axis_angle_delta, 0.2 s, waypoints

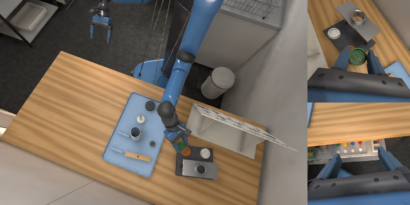R 403 -199 963, 58 40 -71, 56 -83 -1, 94. L 462 580 982, 9 75 -66, 99 -10 2, 45. Base. Camera 629 494 1761, -25 -21 -95, -76 65 6

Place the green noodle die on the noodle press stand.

right position: 0.0 0.0 0.0
left position: 0.2 5.8 1.9; rotation: 0.14 0.08 0.99 7.1; gripper: 3.5
base: 0.0 0.0 0.0
